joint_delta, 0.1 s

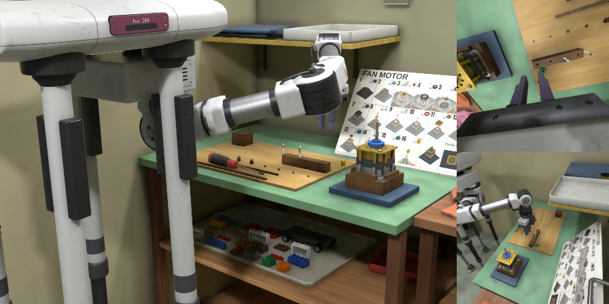R joints 69 103 -78 99 -75 99 37, 712 -150 932, 0 0 -100, 7 100 0, 22. Torso joints 521. Base. Camera -696 -983 1309, 73 62 -27, 64 -77 -2

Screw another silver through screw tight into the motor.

R467476500523479500297500 B500500500
